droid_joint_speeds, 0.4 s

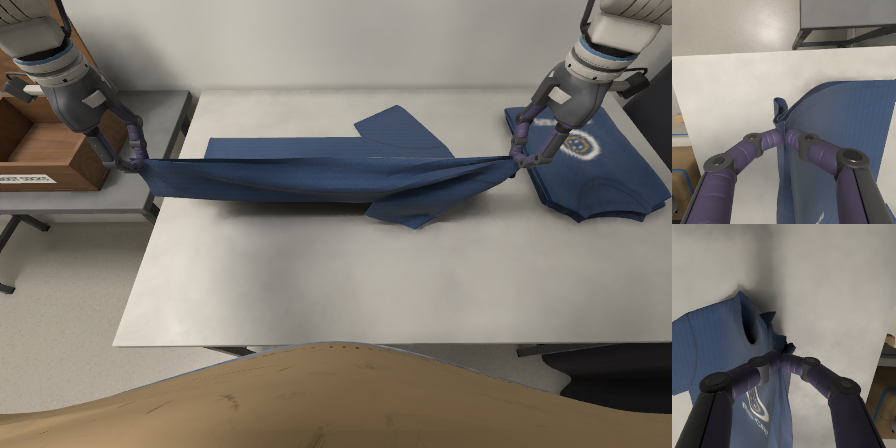R joints 127 34 -125 100 -72 26 -29, 411 -299 211, 0 0 -100, -100 -1 0, 0, tips 0 -10 145, 0 3 141. L joints 126 38 -124 100 -75 24 -32, 406 322 209, 0 0 -100, 100 1 0, 0, tips 0 9 143, 0 -8 143. Torso joints 504. Base. Head 0 60. Camera 88 0 556, 49 0 -87, 0 -100 0

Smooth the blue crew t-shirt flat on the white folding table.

[-0.09, 0.19, 0.03, 0.41, 0.07, -0.26, 0.25, 1.00, 0.000, 0.000, 0.000, 0.000, 0.000, 0.000, -0.09, 0.19, 0.03, 0.41, 0.08, -0.24, 0.25, 1.00, 0.000, 0.000, 0.000, 0.000, 0.000, 0.000, 0.000, 0.000, 0.000, 0.000, 0.00, 0.00]
